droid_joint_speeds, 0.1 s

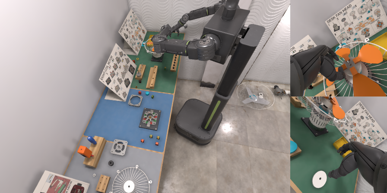R joints 45 60 -67 78 91 -34 -30, 546 -344 112, 1 1 -100, 82 57 1, 64, tips 12 1 105, 20 78 105, 5 78 105, -8 34 56, -18 33 51. L joints 75 2 -100 75 35 -76 112, 585 -73 195, 12 -15 -98, -92 -39 -6, 12, tips 14 -22 90, 15 -56 92, 5 -36 58, -8 -34 50, -18 -34 46. Torso joints 862. Base. Camera -112 943 1127, 39 -42 -82, -82 -57 -9

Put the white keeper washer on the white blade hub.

[-0.36, -0.16, 0.24, -0.46, 0.56, 0.03, -0.94, 0.20, 0.000, 0.000, 0.000, 0.000, 0.000, 0.000, 0.000, 0.000, 0.000, 0.000, 0.000, 0.000, 0.000, 0.000, 0.000, 0.02, 0.12, 0.01, 0.13, 0.00, 0.11, -0.15, 0.86, 0.000, 0.000, 0.000, 0.000, 0.000, 0.000, 0.000, 0.000, 0.000, 0.000, 0.000, 0.000, -0.007, -0.010, 0.007, 0.000, 0.000, 0.000, 0.00]
